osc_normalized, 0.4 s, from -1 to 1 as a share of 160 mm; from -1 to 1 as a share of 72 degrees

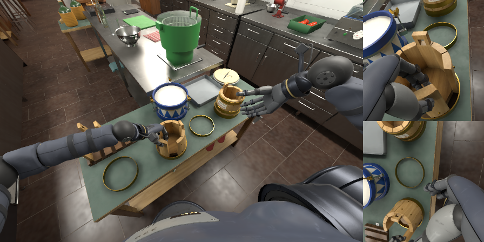R 414 -320 1176, 40 80 -45, 15 -54 -83, 96, tips 15 -12 123, 21 106 124, 4 106 125, -13 107 122, -28 104 102. L 436 -8 960, -22 -21 -95, -77 63 4, 12, tips 15 -32 124, 24 -60 125, 6 -59 126, -10 -43 56, -22 -41 51. Base. Head -14 53. Camera 122 -18 1528, 58 -15 -80, -24 -97 0

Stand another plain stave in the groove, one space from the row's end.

[0.000, 0.000, 0.000, 0.000, 0.000, 0.000, -1.00, 0.000, 0.000, 0.000, 0.000, 0.000, 0.000, 0.000, 0.000, 0.000, 0.000, 0.000, 0.000, 0.000, 0.000, 0.000, 0.008, -0.002, -0.065, 0.009, 0.005, 0.000, 1.00, 0.000, 0.000, 0.000, 0.000, 0.000, 0.000, 0.000, 0.000, 0.000, 0.000, 0.000, 0.000, 0.000, 0.000, 0.000, 0.000, 0.000, 0.000, 0.000, 0.000]
